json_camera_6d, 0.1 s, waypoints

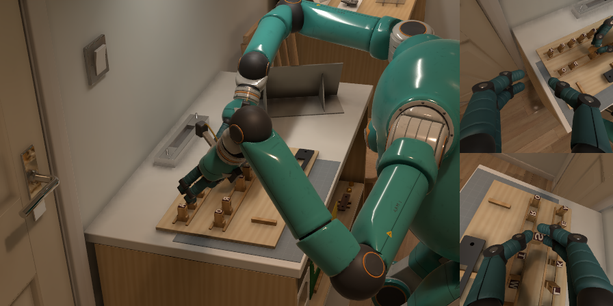R 2 24 1685, -23 95 -21, -97 -25 -7, 9, tips 0 -13 145, 12 9 145, -12 15 147. L -54 67 1444, -38 47 79, 75 -35 57, 38, tips 0 28 145, 12 -27 146, -12 -27 146. Base. Camera 943, -4 -87 -49
{"right": {"position": [0.002, 0.024, 1.685], "rotation": [0.121, -0.185, -0.975, -0.966, -0.247, -0.073], "gripper": 0.009, "thumb": [0.000, -0.013, 0.145], "index": [0.012, 0.009, 0.145], "middle": [-0.012, 0.015, 0.147]}, "left": {"position": [-0.054, 0.067, 1.444], "rotation": [-0.544, -0.809, 0.222, 0.748, -0.348, 0.566], "gripper": 0.038, "thumb": [0.000, 0.028, 0.145], "index": [0.012, -0.027, 0.146], "middle": [-0.012, -0.027, 0.146]}, "base": [0.000, 0.000, 0.000]}

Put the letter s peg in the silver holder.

{"right": {"position": [-0.030, -0.021, 1.765], "rotation": [0.136, -0.192, -0.972, -0.967, -0.239, -0.088], "gripper": 0.000, "thumb": [0.000, -0.009, 0.144], "index": [0.012, 0.010, 0.145], "middle": [-0.012, 0.008, 0.145]}, "left": {"position": [-0.054, 0.067, 1.444], "rotation": [-0.544, -0.809, 0.223, 0.748, -0.348, 0.566], "gripper": 0.038, "thumb": [0.000, 0.028, 0.145], "index": [0.012, -0.027, 0.146], "middle": [-0.012, -0.027, 0.146]}, "base": [0.000, 0.001, 0.000]}
